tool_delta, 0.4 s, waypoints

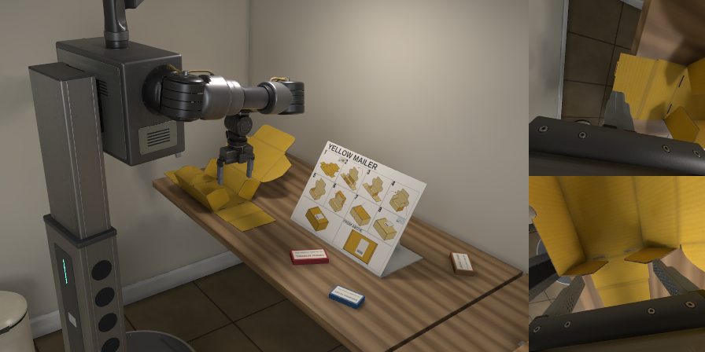R -83 769 1713, -5 100 7, 81 0 58, 110. L -336 821 2050, 23 96 -14, 57 -25 -79, 0. Base. Camera 887, 1 41 91, 100 -3 0

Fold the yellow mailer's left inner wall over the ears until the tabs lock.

R499500500500500500500 L497479533501500500501 B500500500
